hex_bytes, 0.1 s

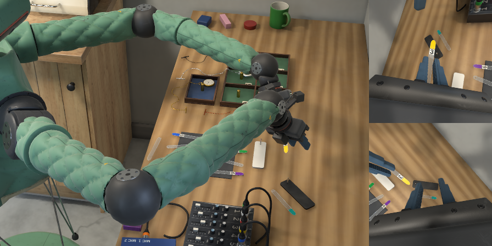R 323 1140 1326, 52 82 25, 72 -27 -64, 36. L 297 1196 1443, 27 70 -66, -89 44 11, 12. Camera 1353, 0 63 78, 100 0 0

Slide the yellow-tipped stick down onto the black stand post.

81C7E77DF83684E6D2AC77EA7538318437C57F8FFF
